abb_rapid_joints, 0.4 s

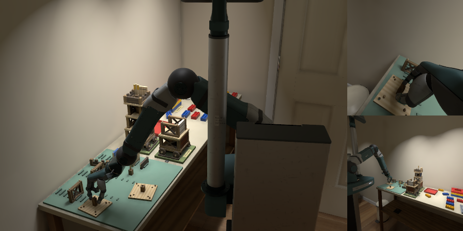R joints -87 51 99 -11 26, 60 637 47, -26 13 -96, 39 92 2, 14, tips 15 27 124, 15 67 126, 6 43 74. Torso joints 676. Base. Camera -974 132 931, 88 16 -44, 16 -99 -3
MoveAbsJ [-87.4,50.7,98.6,-10.7,26.0], vmax, fine, tool0;
g_MoveTo 13.5;
Set_thumb [14.9,26.6,123.8];
Set_index [15.1,66.9,125.8];
Set_middle [6.3,43.4,74.0];
Set_torso [676.5];
Set_base [0.0,0.0,0.0];

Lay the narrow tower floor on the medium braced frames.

MoveAbsJ [-87.4,51.5,98.3,-11.3,26.0], vmax, fine, tool0;
g_MoveTo 9.4;
Set_thumb [14.9,29.6,124.8];
Set_index [15.1,59.9,125.8];
Set_middle [6.3,43.2,74.1];
